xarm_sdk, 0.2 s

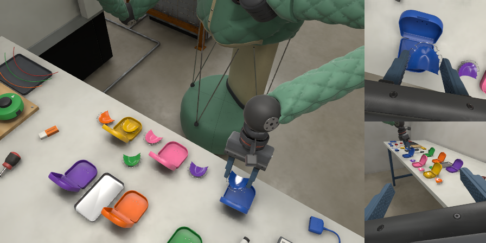R 635 -7 245, -3 100 -7, 95 5 29, 110. L 450 792 98, 26 20 -94, 63 -77 1, 53. Camera 753 1113 867, -24 -57 -79, -92 39 1
right.set_servo_cartesian([635.2, -6.8, 244.9, 103.7, -72.4, 168.6])
right.set_gripper_position(850)
left.set_servo_cartesian([450.0, 792.5, 97.9, 179.7, -19.3, 39.3])
left.set_gripper_position(407)

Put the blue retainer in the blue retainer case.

right.set_servo_cartesian([635.9, -6.1, 244.6, 103.5, -72.4, 168.7])
left.set_servo_cartesian([435.9, 798.7, 66.9, 180.1, -18.6, 39.5])
left.set_gripper_position(373)
